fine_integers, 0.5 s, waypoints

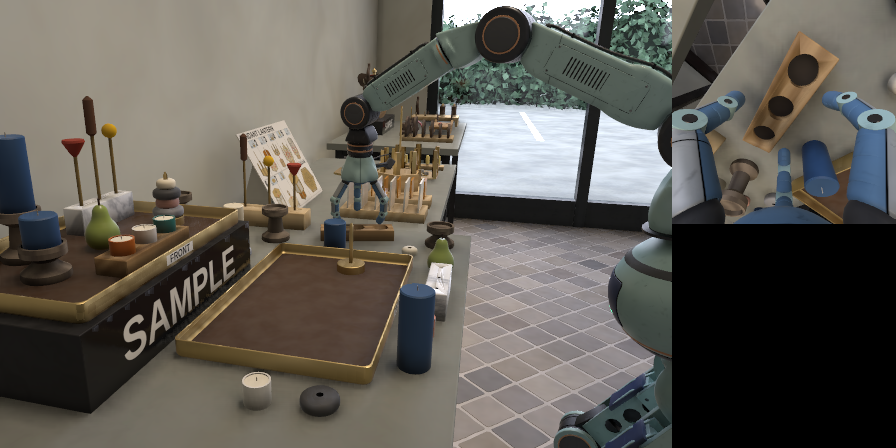R 629 -34 64, 5 -9 -100, -48 87 -10, 97, tips 0 -57 147, 48 28 147, -49 28 147. Base. Camera 74 1124 428, 45 -84 -29, -88 -47 1
62932,-3410,6441,-7807,30166,-1522,9678,0,-5679,14693,4841,2787,14658,-4885,2843,14680,0,0,0

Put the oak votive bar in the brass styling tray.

63018,-3068,2113,-7819,30152,-1539,9705,0,-5630,14690,4877,2797,14657,-4871,2790,14674,1,-3,0
